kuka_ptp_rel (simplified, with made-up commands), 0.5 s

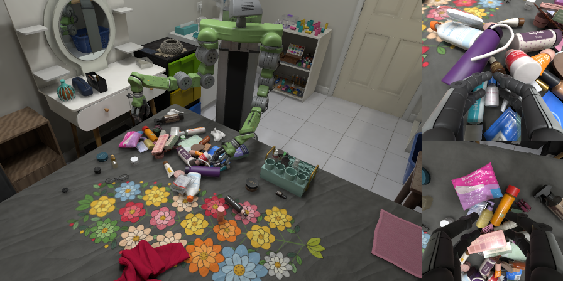R joints 50 4 85 22 123 144 -87, 391 -564 195, 0 0 -100, -94 33 0, 47, tips 19 -32 146, 18 31 146, -18 32 147, -18 -32 146. L joints -13 -11 56 46 60 -72 51, 573 -66 48, 34 -66 -67, -89 -46 0, 0, tips 18 8 146, 18 -8 147, -18 -21 146, -18 21 146. Torso joints 422. Base. Camera 1783 34 1163, -78 -8 -62, -13 99 3

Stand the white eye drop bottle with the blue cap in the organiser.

L: PTP_REL {A1 -0.45, A2 1.59, A3 -1.64, A4 -1.28, A5 -0.25, A6 1.60, A7 -1.11}
L: GRIP(0.5)
L: SET_thumb({thumb_x 0.0, thumb_y -1.0, thumb_z 0.5})
L: SET_index({index_x 0.0, index_y 1.4, index_z 0.0})
L: SET_middle({middle_x 0.0, middle_y 1.1, middle_z 0.5})
